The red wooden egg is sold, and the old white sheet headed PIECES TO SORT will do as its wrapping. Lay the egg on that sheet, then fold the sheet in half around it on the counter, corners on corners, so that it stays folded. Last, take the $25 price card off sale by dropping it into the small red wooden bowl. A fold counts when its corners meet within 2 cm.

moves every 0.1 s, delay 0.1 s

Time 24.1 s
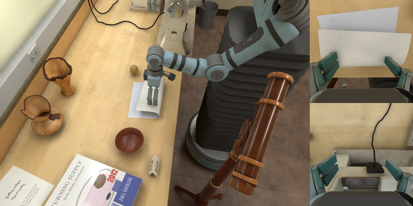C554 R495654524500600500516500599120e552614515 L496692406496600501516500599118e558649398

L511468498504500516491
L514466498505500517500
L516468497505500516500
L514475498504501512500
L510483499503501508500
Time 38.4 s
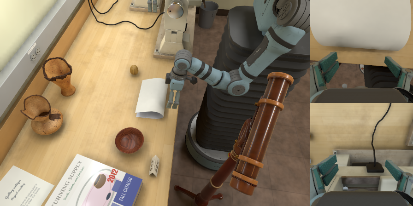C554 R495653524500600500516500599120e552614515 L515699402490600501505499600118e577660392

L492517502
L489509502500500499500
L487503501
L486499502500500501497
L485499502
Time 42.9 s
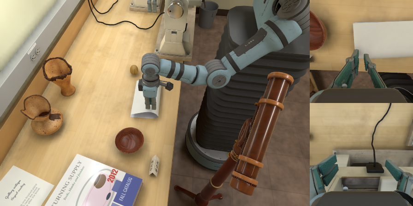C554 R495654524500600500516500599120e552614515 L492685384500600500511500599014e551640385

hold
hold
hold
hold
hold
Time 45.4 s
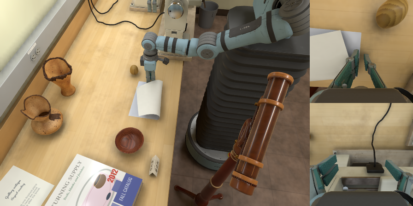C554 R495654524500600500516500599120e552614515 L491700432500600500510500600014e549637417

L499500485
L499501487
L500500493
L500499503
L501498511
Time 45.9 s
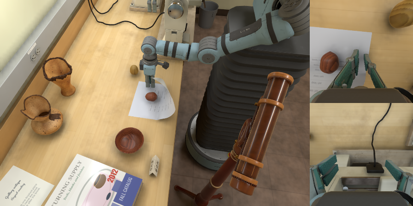C554 R495654524500600500516500599120e552614515 L490700428500600500510500600014e549638415

L502498513
L502499511
L501500506
L500500502
hold
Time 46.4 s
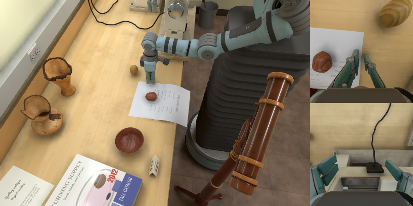C554 R495654524500600500516500599120e552614515 L491700433500600500510500600014e549637417

hold
hold
hold
hold
hold
hold
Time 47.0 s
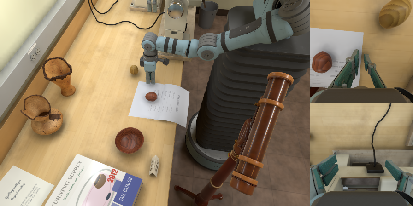C554 R495654524500600500516500599120e552614515 L491700433500600500510500600014e549637417

L506497495500502500500
L513494490500504500500
L521493484500506500500
L527494480500506500500
L527499478500504499500
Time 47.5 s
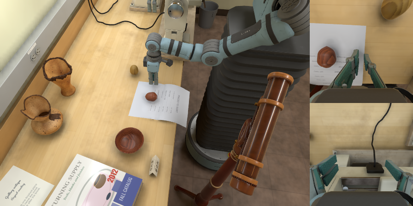C554 R495654524500600500516500599120e552614515 L497697428499600500516500599014e558648414

L525505479
L517511486
L509514493499500499500
L503512498
L501508499
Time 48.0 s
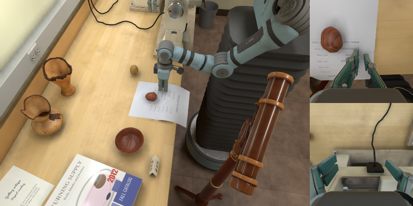C554 R495653524500600500516500599120e552614515 L507701420500600500519500598014e565654410

L501504499
L502502497
L502502492500499500500
L502502488500498500500
L502502489500498499500
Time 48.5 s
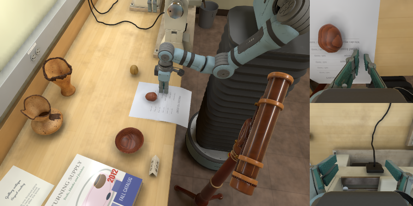C554 R495654525500600500516500599120e552614515 L507702418499600500518500598014e566655407

L502501492
L502494495
L501486498
L501483500
L501485500
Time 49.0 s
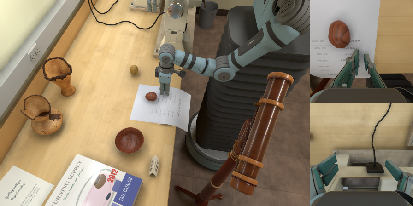C554 R495654524500600500516500599120e552614515 L508698415500600500516500599014e565655406

L501492500
hold
hold
hold
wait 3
L511500496501494506526
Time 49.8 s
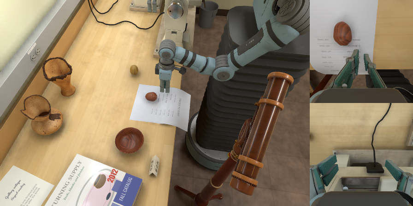C554 R495654524500600500516500599120e552614515 L508695415500600500516500599014e565654406

L522500491502488511540
L532502480503487512540
L539505469503489512540
L542509464502496512540
L541512465501504512540
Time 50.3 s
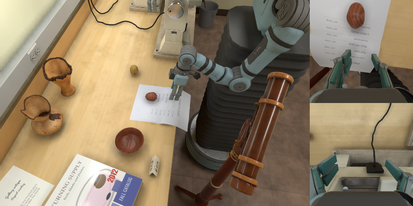C554 R495654525500600500516500599120e552614515 L523696405479598503498497600073e593665389

L538514471501507512529
L536516476501506511500
L531517484501503510500
L526520492502501511500
L517528497502500510500
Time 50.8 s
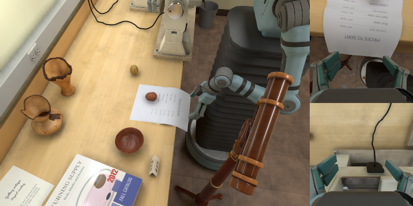C554 R495653524500600500516500599120e552614515 L542705392458591507508496600111e624655366

L507536499501500509500
L498542500501500509500
L490544501501499509500
L477537504501499508500
L466526506501500507500
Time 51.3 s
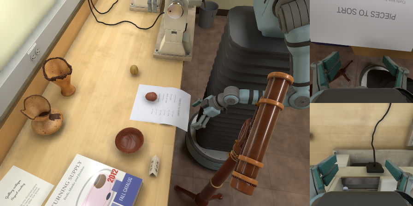C554 R495654524500600500516500599120e552614515 L541726392443582510508494599110e628659376

L467511506501500507500
L476498505501500509500
L486487503502500513500
L495481502503500516500
L499477501503500516500
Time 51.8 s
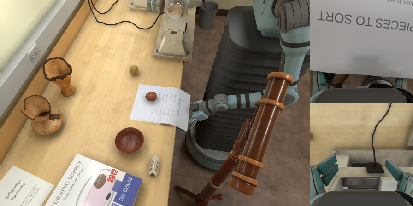C554 R495654524500600500516500599120e552614515 L528728394428569513510492599111e624661379

L499475500502500515500
L498472501502500512500
L497471501501500508500
L496470501501499503500
L496470501500499499500
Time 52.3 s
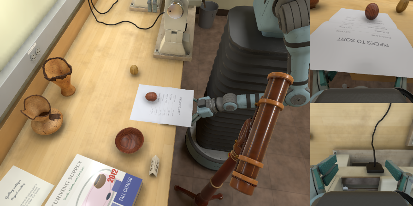C554 R495654524500600500516500599120e552614515 L528713394416552515512491599110e631657375

L493471501499500496500
L490471502499500492500
L488474502498500488500
L487476502497500484500
L486479502497500483500
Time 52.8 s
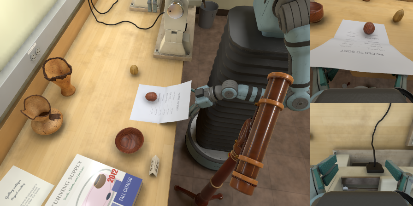C554 R495653524500600500516500599120e552614515 L524698395425565513510492599110e622657369

L485481503497500482500
L483483503497500482500
L482486503497500481500
L481489503497500481500
L480492504496501481500
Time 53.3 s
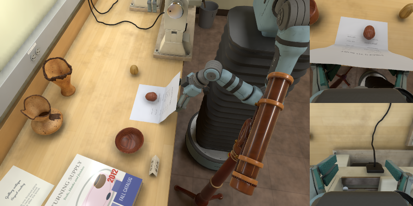C554 R495653524500600500516500599120e552614515 L515689396451587508507495600110e593661375

L480496504497501483500
L479500504497500484500
L478503504497500485500
L479504504497500487500
L479505504497500488500
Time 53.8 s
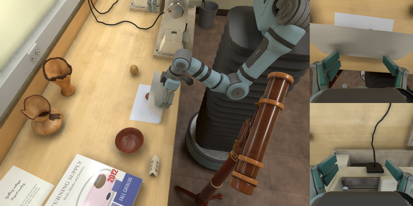C554 R495654524500600500516500599120e552614515 L504689398481598504507498600110e567655388

L479505504498499489500
L481503504498499491500
L484501503498500493500
L491500501
L497499500499500500500
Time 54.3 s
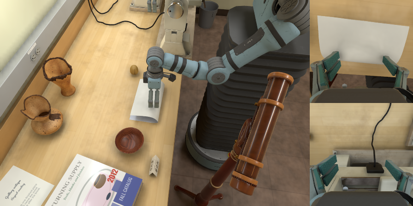C554 R495654524500600500516500599120e552614515 L494691400500600500506500600111e552644395

hold
L501500500
hold
hold
hold
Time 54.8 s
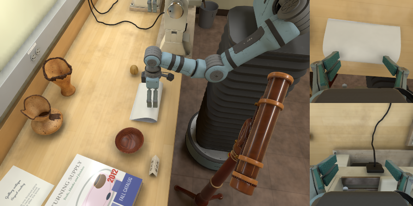C554 R495654524500600500516500599120e552614515 L494691400500600500506500600111e553644396

hold
L500496498500499500500
L500493496499497501500
L501492490498494503500
L501493484497490504500
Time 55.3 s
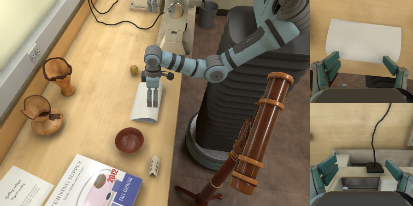C554 R495654524500600500516500599120e552614515 L494689398498600498501502600110e553645394

L501495479496487505500
L501497476495485506500
L501498475494484506500
L500498476494483507500
L501498475495483507500
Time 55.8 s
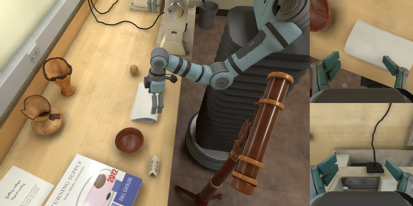C554 R495654524500600500516500599120e552614515 L494687385488598487472509595110e558648388

L501498475495484506500
L501498475494484506500
L501498476494484507500
L501497476494485507500
L501497476494484506500
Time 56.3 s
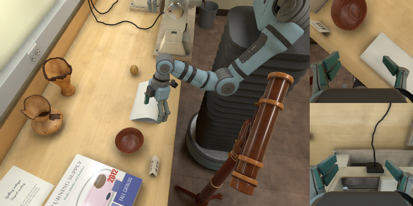C554 R495654524500600500516500599120e552614515 L494685372482594473443512581111e562650382

L501498475495484506500
L501498475495484507500
L502497476494484507500
L502497475494484507494
L502498474494484506500
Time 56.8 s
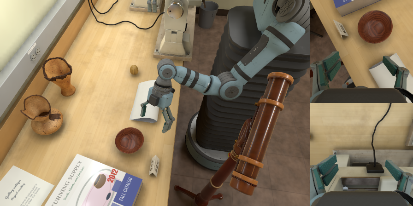C554 R495654524500600500516500599120e552614515 L495684358481589458419510558108e563650378

L502499472494484506474
L501501468494484507500
L502503464494484507460
L503504462495485506473
L503504464495486506474
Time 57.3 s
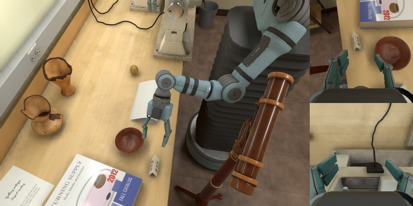C554 R495654524500600500516500599120e552614515 L496685339486582444405504530056e563647372

L502502472496489505500
L501501483497493503500
L500500493
hold
hold
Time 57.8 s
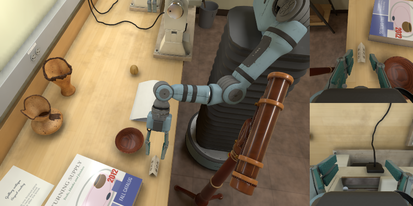C554 R495654524500600500516500599120e552614515 L496686331489579439402500518046e562645370

hold
L500506497
L500513494
L499518492
L498521490500500501494
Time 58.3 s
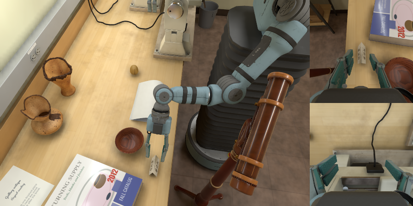C554 R495654524500600500516500599120e552614515 L496691328489579439402501518046e562645370

L498520490
L499515492500500501477
L499509495
L499504498
hold
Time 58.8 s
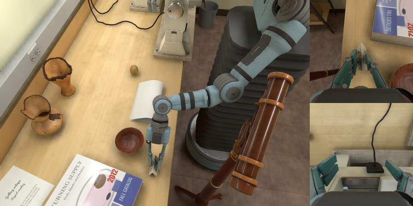C554 R495654524500600500516500599120e552614515 L495698325489578439402500518022e560644371

hold
hold
L500501499500500500490
hold
hold
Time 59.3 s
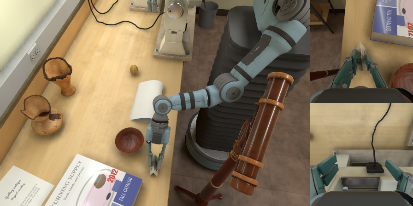C554 R495654524500600500516500599120e552614515 L495698325489578439402500518019e560644371

hold
L500501500
L500495499
L500489499
L500485500501500500497
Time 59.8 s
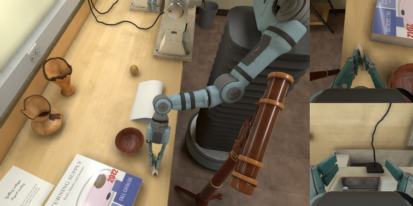C554 R495654524500600500516500599120e552614515 L495696324489578439402500518015e561644370

L501485500
L501490500
hold
hold
hold
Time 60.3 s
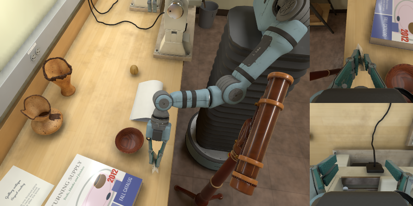C554 R495654524500600500516500599120e552614515 L495692325489579440402500518014e561643369

hold
hold
L499492501
L496483504
L492474507500502500500
L489470510500504499500
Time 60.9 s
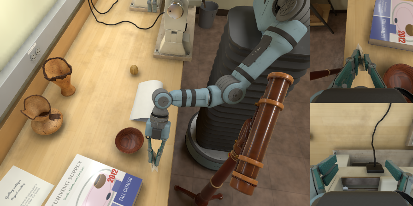C554 R495654524500600500516500599120e552614515 L494687326488579440402500518014e560642369

L485476513501509499500
L483488516502513499500
L481495517502516498500
L480499518503518498500
L480500518503518499500
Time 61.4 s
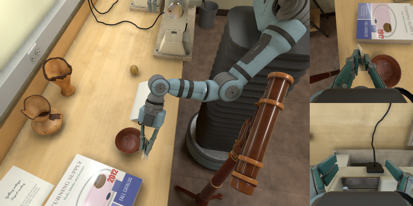C554 R495654524500600500516500599120e552614515 L485678334478581446408501540014e557640371

L481500518503518499500
L482502518503517499500
L483504517503515499500
L485509514502511500500
L489516511502508500500
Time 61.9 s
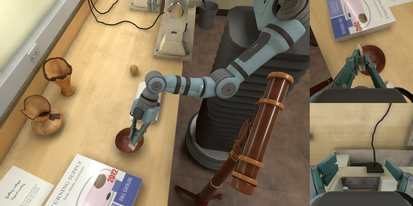C554 R495654524500600500516500599120e552614515 L475680344465584459425501566014e554639374

L492520508
L494521506
L497517504
L499511503
L500505501
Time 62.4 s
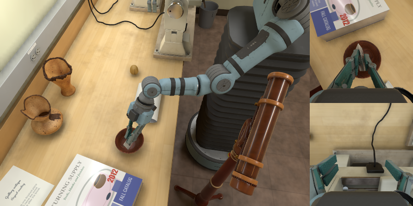C554 R495654524500600500516500599120e552614515 L471690347463585462428500570014e552639378

hold
hold
L500500500500500500505
hold
L500499500
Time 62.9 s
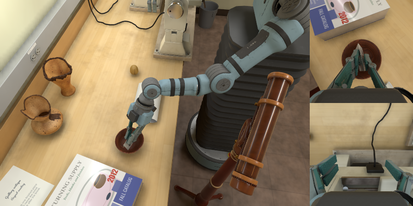C554 R495654524500600500516500599120e552614515 L471690347463585462428500570019e552639378

hold
L501498501500500500512
L502496501
L504487503500500500507
L507473507
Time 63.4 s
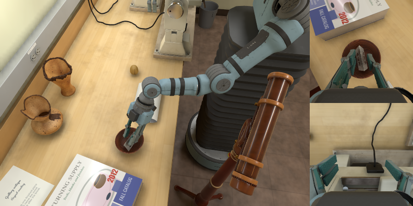C554 R495654524500600500516500599120e552614515 L471689348463585462428500570033e553640377

L510462510
L511456511
L510459510
L508469508
L505480505
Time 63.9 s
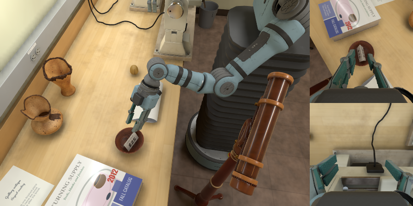C554 R495653524500600500516500599120e552614515 L477668353462585462428499570034e554640375

L502491501
L500498499
hold
hold
hold
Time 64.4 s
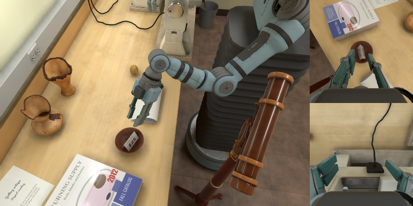C554 R495654524500600500516500599120e552614515 L477664354463585462428500570034e554640375

hold
hold
hold
hold
hold
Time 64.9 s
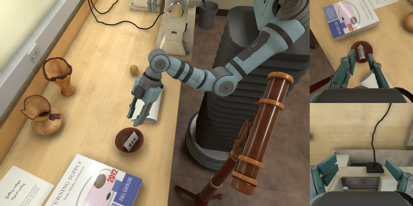C554 R495654524500600500516500599120e552614515 L477664354463585462428500570034e554640375

hold
hold
hold
hold
hold
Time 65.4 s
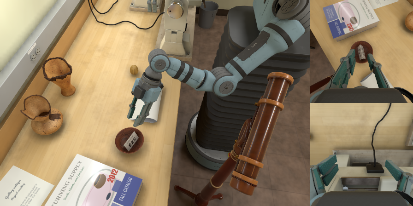C554 R495654524500600500516500599120e552614515 L477664354463585462428500570034e554640375

done
